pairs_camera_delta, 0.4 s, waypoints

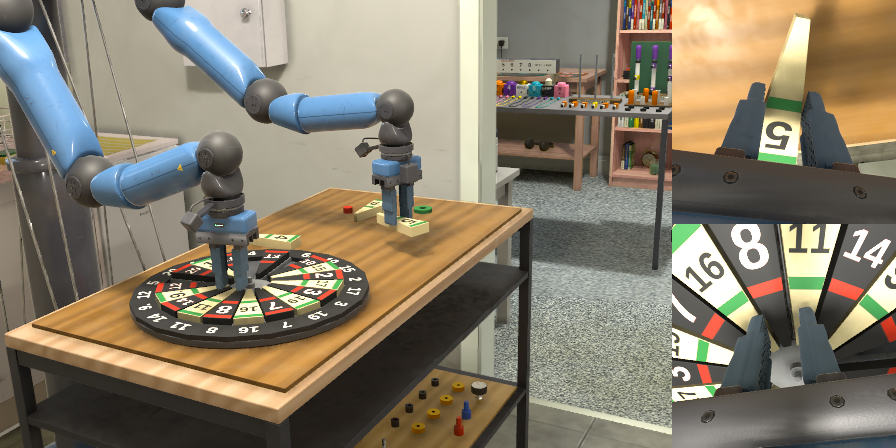R -179 98 1429, 5 96 29, -94 -5 33, 27. L 128 -16 1705, 5 96 29, 78 -22 58, 32. Base. Camera 569, -5 -96 -29

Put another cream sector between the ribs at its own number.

R: position x=-30 y=+8 z=-22 rotation rx=+0.9 ry=+16.5 rz=+4.9 | L: position x=-70 y=+15 z=-34 rotation rx=+1.3 ry=+24.0 rz=+7.7 grip=-6 | base forward=+0 left=+0 turn_left=+0.0
